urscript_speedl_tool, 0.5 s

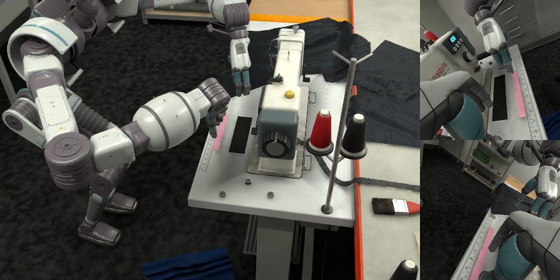R -30 1042 1243, 0 100 1, 20 -1 98, 26, tips 21 25 153, 22 90 155, 8 54 93. L 57 1004 1429, 0 100 0, -18 0 98, 61, tips 22 -17 153, 30 -98 155, 6 -98 154. Base. Camera 1881, -3 66 75, 100 5 0

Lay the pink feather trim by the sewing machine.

speedl(in_tool([-0.004, 0.003, 0.070, 0.00, 0.00, 0.00]), a=5) # right
rq_move(199) # right
set_thumb([0.000, 0.000, 0.000]) # right
set_index([0.000, 0.000, 0.000]) # right
set_middle([0.000, 0.000, 0.000]) # right
speedl(in_tool([0.000, 0.000, 0.000, 0.00, 0.00, 0.00]), a=5) # left
rq_move(125) # left
set_thumb([0.000, 0.000, 0.000]) # left
set_index([0.000, 0.000, 0.000]) # left
set_middle([0.000, 0.000, 0.000]) # left
set_base([0.000, 0.000, 0.000])
